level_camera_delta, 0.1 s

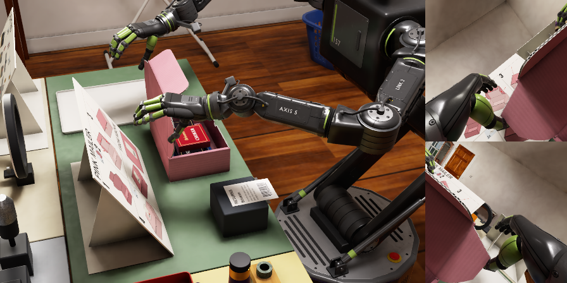R -234 768 1486, -49 79 -37, -63 -61 -47, 79, tips 14 0 125, 21 94 126, 4 94 125, -13 94 122, -28 95 107. L -135 771 1151, -62 78 3, 78 62 -5, 80, tips 15 1 124, 21 -94 126, 4 -94 125, -12 -95 122, -28 -95 107. Base. Camera 984, 0 58 82, 100 0 0

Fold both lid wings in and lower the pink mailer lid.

R515500499500500500499t501501500i500500500m500500500r500500500l500501500 L513499509500500500500t501500500i500500500m500500500r500500500l500500500 B500500500
